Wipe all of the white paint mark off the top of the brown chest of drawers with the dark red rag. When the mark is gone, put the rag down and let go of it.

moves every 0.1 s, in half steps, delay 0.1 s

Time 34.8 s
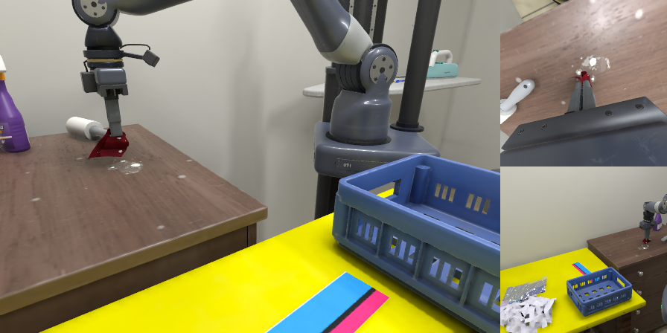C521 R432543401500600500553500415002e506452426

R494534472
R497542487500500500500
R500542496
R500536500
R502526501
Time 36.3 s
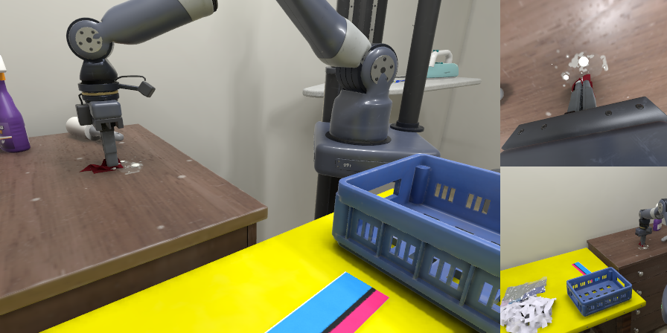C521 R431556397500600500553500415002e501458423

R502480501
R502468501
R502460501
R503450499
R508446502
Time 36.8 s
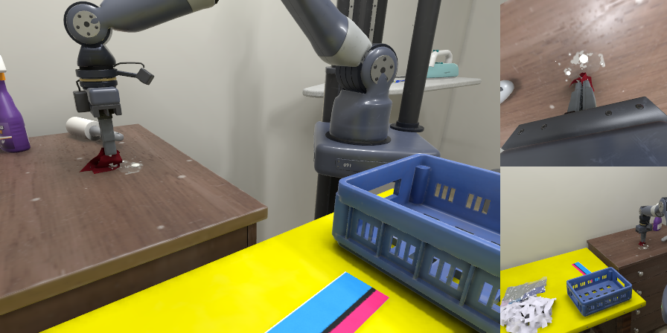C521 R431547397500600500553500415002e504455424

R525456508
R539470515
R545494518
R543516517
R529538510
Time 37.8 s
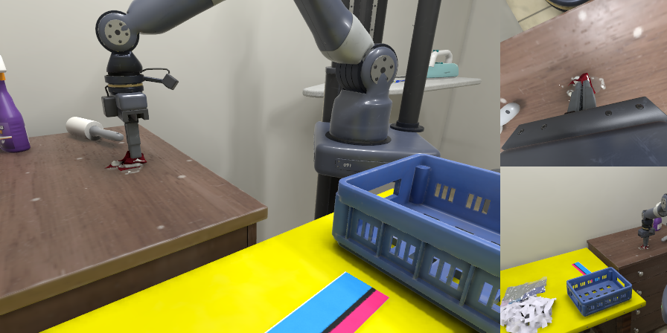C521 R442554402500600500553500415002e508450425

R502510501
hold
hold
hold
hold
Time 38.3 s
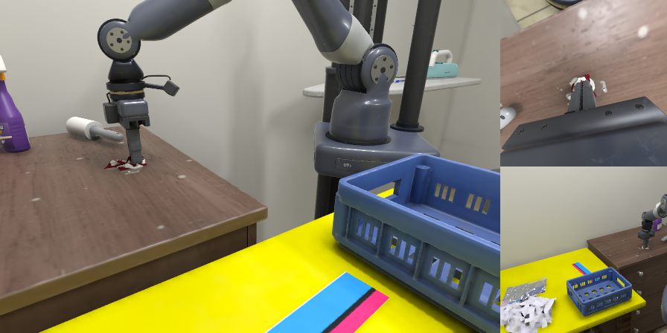C521 R442556402500600500553500415002e508450425

hold
hold
hold
R500494500
R500486500
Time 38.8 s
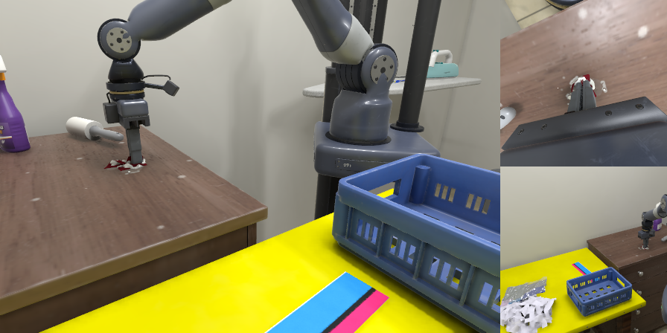C521 R442555402500600500553500415002e508450425

R502478501
R502472501
R502464501
R499456502
R494456508
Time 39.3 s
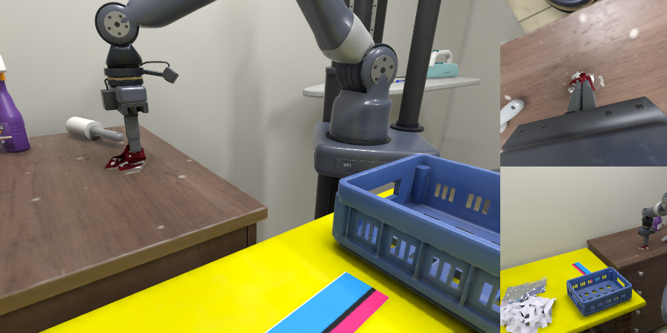C521 R442547402500600500553500415002e511447426

R489462517
R485472526
R479482532
R480492530
R483498525
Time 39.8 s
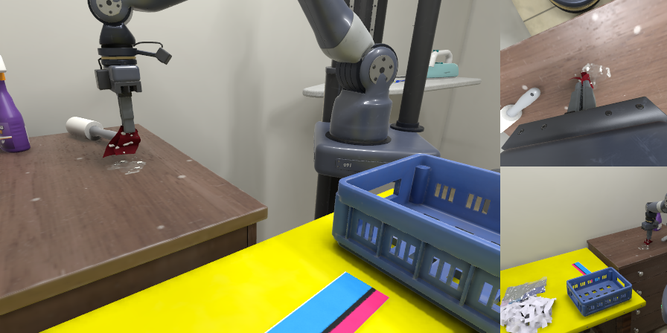C521 R437541408500600500553500415002e510446430

R488500519
R491498513
R496498507
hold
hold
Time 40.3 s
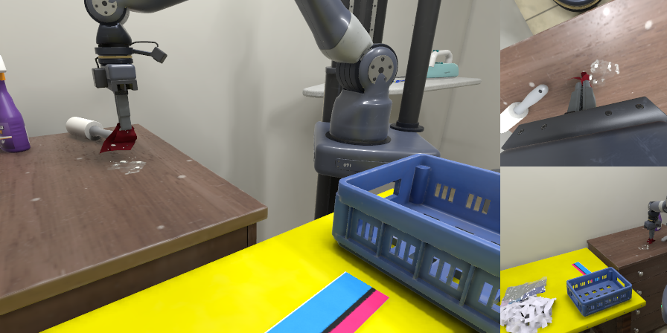C521 R435541411500600500553500415002e509447431

hold
hold
hold
R497504492
R493510483
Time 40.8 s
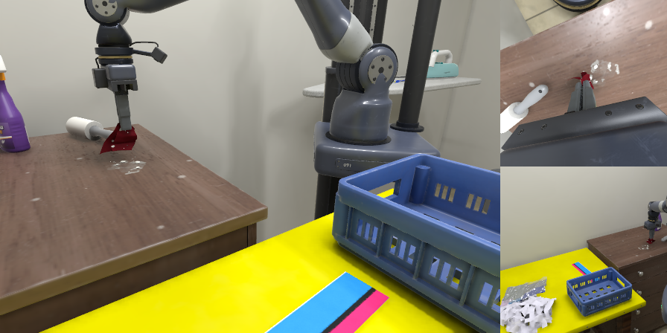C521 R435541411500600500553500415002e509448431

R488520479
R490528479
R494538486
R496540494
R501536498
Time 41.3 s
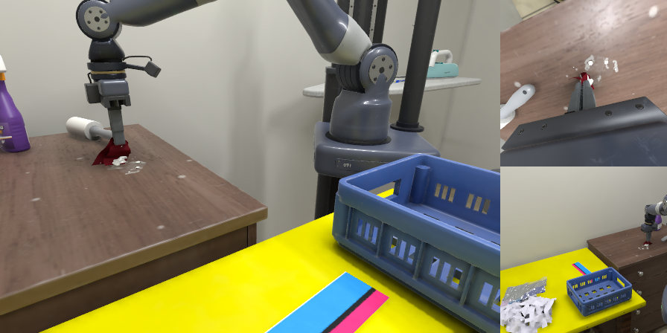C521 R432550406500600500553500415002e504453428

R503530499
R502524501
R502516501
R502506501
hold
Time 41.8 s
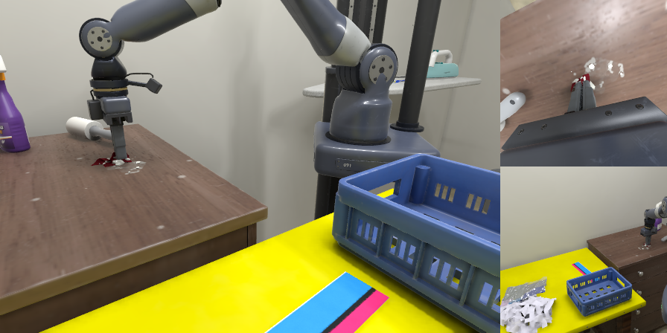C521 R432555406500600500553500415002e503455427

hold
hold
hold
hold
R500492500
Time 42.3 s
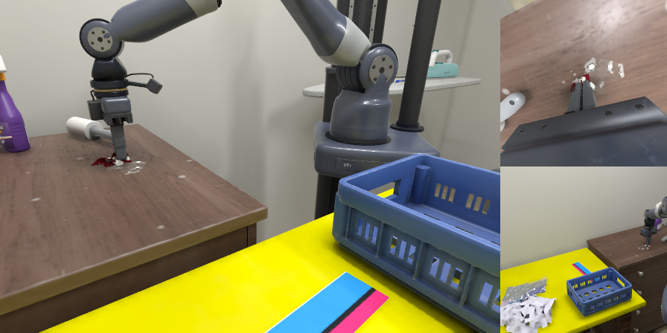C521 R433555406500600500553500415002e503455427

R500482500
R502472501
R502462501
R503454499
R507450499
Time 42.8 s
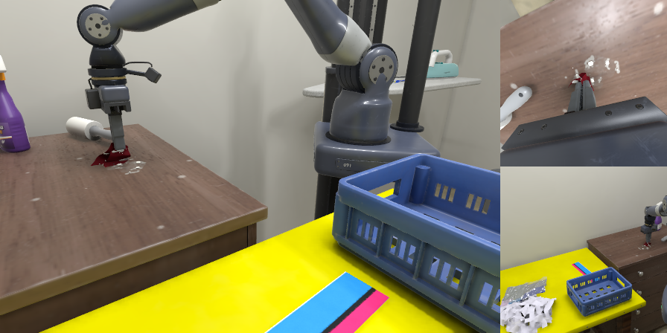C521 R433547406500600500553500415002e505452428

R519454498
R534466499
R539494497
R537520498
R524538501
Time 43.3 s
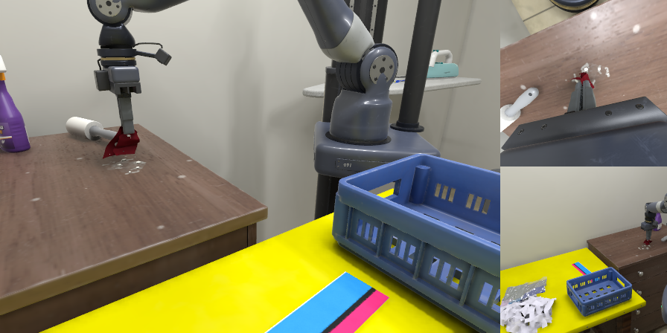C521 R440543406500600500553500415002e511446429

R511546501
R504546500
R500538500
R500530500
R502520501
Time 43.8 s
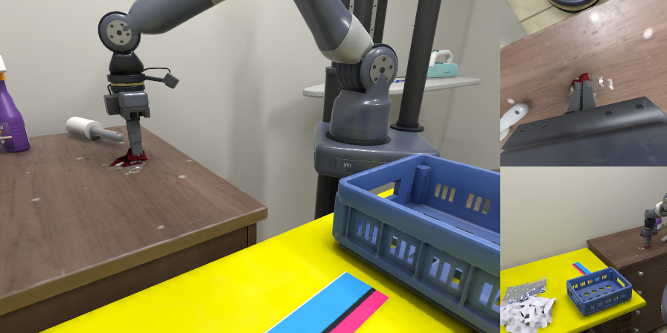C521 R441554406500600500553500415002e508449428

R502510501
R502502501
hold
hold
hold
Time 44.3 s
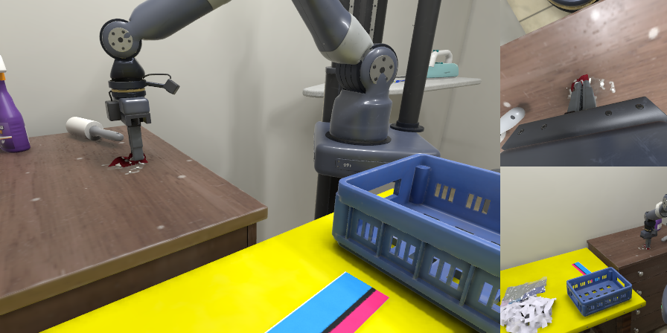C521 R442555406500600500553500415002e508450427

hold
R502490501
R502482501
R500470500
R501462498
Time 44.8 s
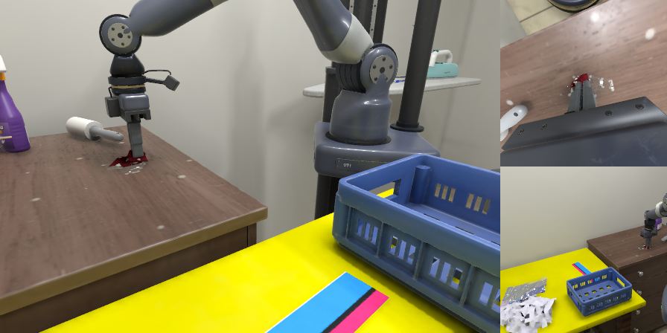C521 R441552406500600500553500415002e509448428

R503454499
R503450495
R505454480
R510468467
R511494461
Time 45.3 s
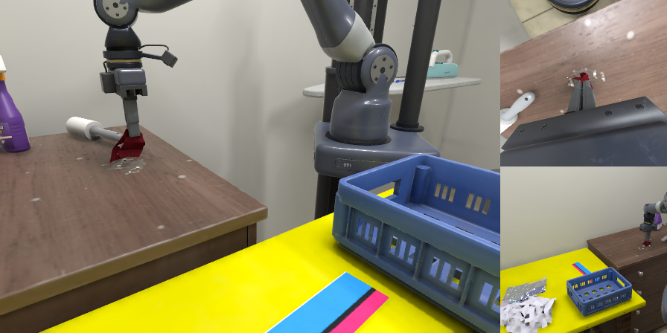C521 R443541402500600500553500415002e513444427

R510520462
R506540474
R503548490
R501546498
R502540501
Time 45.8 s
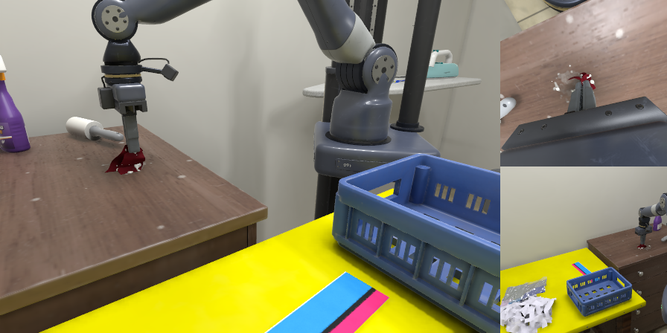C521 R444551396500600500553500415002e510448423

R502528501
R502518501
R502510501
hold
hold
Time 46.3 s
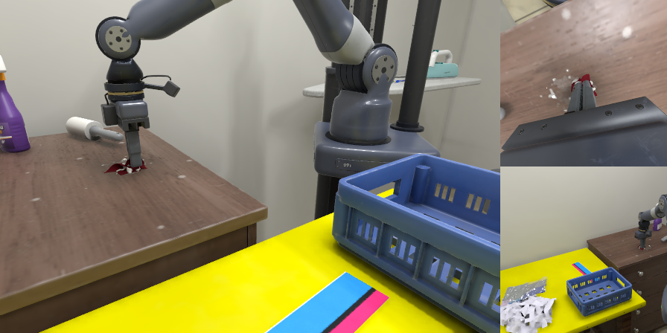C521 R444556396500600500553500415002e509450423

hold
hold
hold
hold
hold
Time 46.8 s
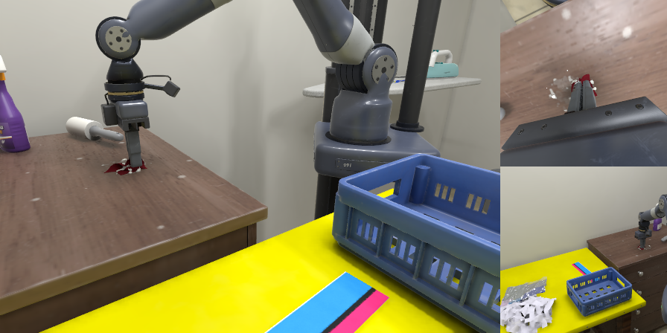C521 R444555396500600500553500415002e509450423

R500492500
R500484500
R502476501
R502472501
R501462503
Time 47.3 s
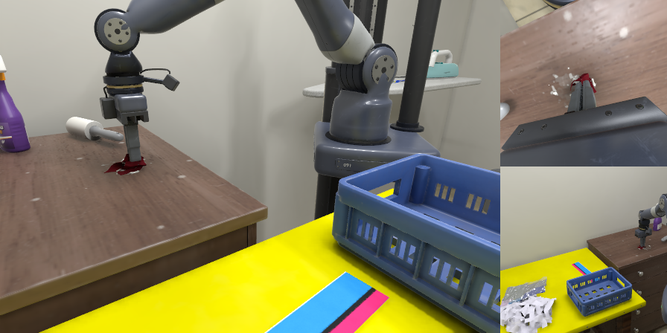C521 R444551396500600500553500415002e510448423

R498454504
R491454513
R484464523
R477476533
R474488538
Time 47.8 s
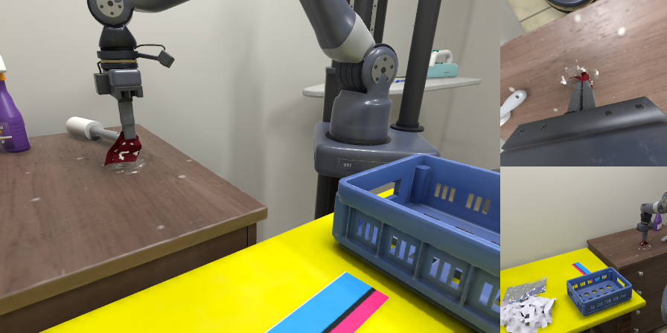C521 R440541401500600500553500415002e512446427

R471496539
R471500539
R477500533
R482498527
R488498519
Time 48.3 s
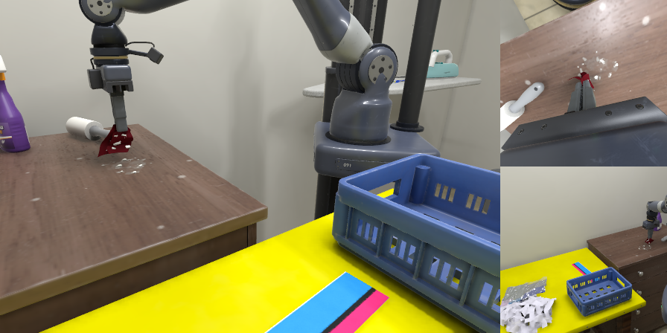C521 R433541410500600500553500415002e508449431

R491500513
hold
hold
hold
R502498501
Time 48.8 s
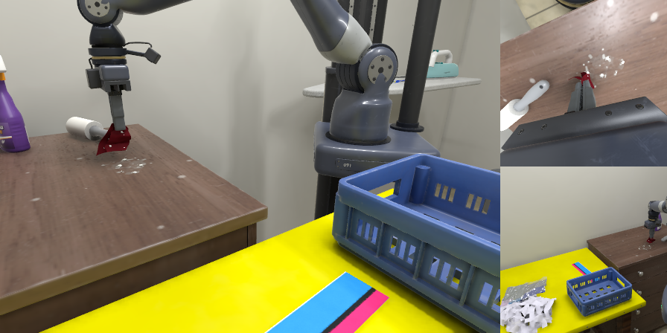C521 R432541412500600500553500415002e507449431

hold
hold
R500510496
R500526491
R502540492
